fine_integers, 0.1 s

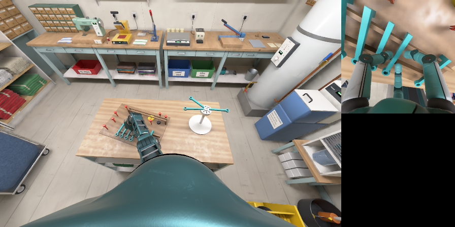R 502 310 849, 0 0 -100, -29 -96 0, 30, tips 0 -23 152, 21 12 152, -20 12 153. Base. Head 3 55. Camera 102 4 1682, 58 3 -82, 5 -100 0
50238,30965,84851,31086,-4536,71,3005,0,-2299,15209,2051,1184,15245,-2017,1165,15268,0,0,0,503,9572

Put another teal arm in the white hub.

50249,30875,83539,31093,-4532,100,2994,0,-2282,15190,2016,1180,15234,-2073,1234,15274,0,0,0,522,9568
